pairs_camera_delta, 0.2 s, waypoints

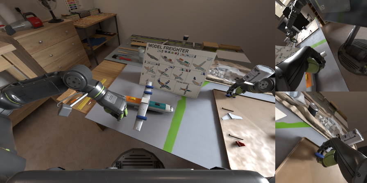R 638 22 630, 0 66 75, 37 -70 61, 14, tips 15 33 125, 24 61 126, 6 61 125, -10 40 66, -21 39 60. L -85 113 407, 0 65 76, -97 -19 17, 0, tips 15 -42 123, 24 -51 125, 6 -50 125, -10 -42 60, -21 -41 54. Base. Head 0 49. Camera 533, 0 -65 -76

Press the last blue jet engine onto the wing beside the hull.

R: position x=-1 y=+2 z=-2 rotation rx=-0.1 ry=-0.1 rz=+0.0 grip=+1 thumb thumb_x=+0 thumb_y=-2 thumb_z=+0 index index_x=+0 index_y=+1 index_z=+0 middle middle_x=+0 middle_y=+1 middle_z=+0 ring ring_x=+0 ring_y=+0 ring_z=+0 little little_x=+0 little_y=+0 little_z=-1 | L: position x=+0 y=+0 z=+0 rotation rx=+0.1 ry=+0.1 rz=-0.3 grip=+1 thumb thumb_x=+0 thumb_y=-3 thumb_z=-1 index index_x=-1 index_y=+2 index_z=-1 middle middle_x=+0 middle_y=+1 middle_z=-1 ring ring_x=+0 ring_y=+0 ring_z=+0 little little_x=+0 little_y=+0 little_z=+0 | base forward=+0 left=-1 turn_left=+0.0
